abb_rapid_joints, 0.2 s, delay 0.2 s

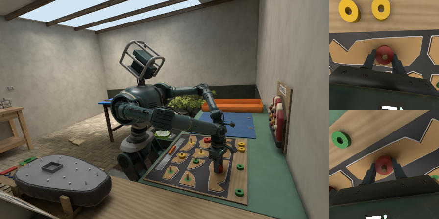R joints 92 25 -115 82 -85 66 -110, 515 -131 28, 1 0 -100, -26 -97 0, 44. L joints 92 28 -115 94 79 -59 56, 509 109 30, 21 -5 -98, -25 -97 -1, 44. Torso joints 399. Base. Camera 637 -907 559, -44 86 -25, 90 43 -10
T_ROB_R: MoveAbsJ [92.0,25.2,-115.2,81.6,-84.6,65.9,-110.3], vmax, fine, tool0;
T_ROB_R: g_MoveTo 44.1;
T_ROB_L: MoveAbsJ [92.3,28.0,-115.2,93.6,79.2,-58.8,55.7], vmax, fine, tool0;
T_ROB_L: g_MoveTo 44.0;
Set_torso [398.8];
Set_base [0.0,0.0,0.0];

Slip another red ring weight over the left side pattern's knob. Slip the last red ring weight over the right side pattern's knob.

T_ROB_R: MoveAbsJ [91.9,25.1,-115.2,81.4,-84.6,65.9,-110.8], vmax, fine, tool0;
T_ROB_R: g_MoveTo 62.0;
T_ROB_L: MoveAbsJ [92.2,28.0,-115.2,93.6,79.2,-58.8,55.6], vmax, fine, tool0;
T_ROB_L: g_MoveTo 62.0;
Set_base [0.0,0.1,0.0];
